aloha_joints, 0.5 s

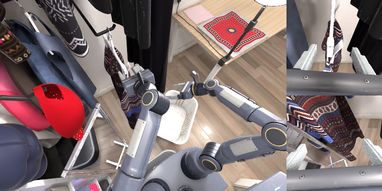R joints -14 -4 -30 115 41 42 117, 454 -232 1097, 60 54 -58, 40 -84 -37, 110. L joints -40 21 16 70 111 -61 55, 542 -23 1361, 91 -7 -41, -8 -100 0, 67. Torso joints 496. Camera 204 122 1881, 37 -23 -90, -54 -84 -1
[-0.691, 0.373, 0.276, 1.228, 1.941, -1.067, 0.968, 0.61, -0.250, -0.069, -0.522, 2.013, 0.711, 0.734, 2.047, 1.00, 0.496]

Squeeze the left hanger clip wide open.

[-0.647, 0.451, 0.260, 1.169, 1.932, -1.006, 0.961, 0.61, -0.250, -0.069, -0.523, 2.014, 0.710, 0.736, 2.047, 1.00, 0.497]
